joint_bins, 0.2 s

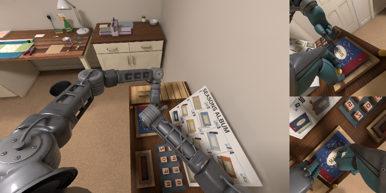R joints 68 -10 -91 80 59 -71 -152, 421 274 72, 37 75 -55, -25 -49 -83, 0, tips 33 78 94, 29 110 121, 5 40 64, -10 37 58. L joints 66 47 -81 68 112 -91 -115, 513 310 30, 0 1 -100, 66 75 1, 19, tips 20 -30 124, 24 -65 126, 5 -64 125, -10 -40 62. Torso joints 436. Base. Head 48 55. Camera 209 54 686, 39 43 -82, 74 -67 0

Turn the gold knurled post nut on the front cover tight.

128 128 128 128 128 128 128 0 128 128 128 128 128 128 128 128 128 128 128 128 121 139 135 140 132 149 158 56 128 125 127 128 129 127 128 127 128 128 128 128 128 128 128 128 128 128
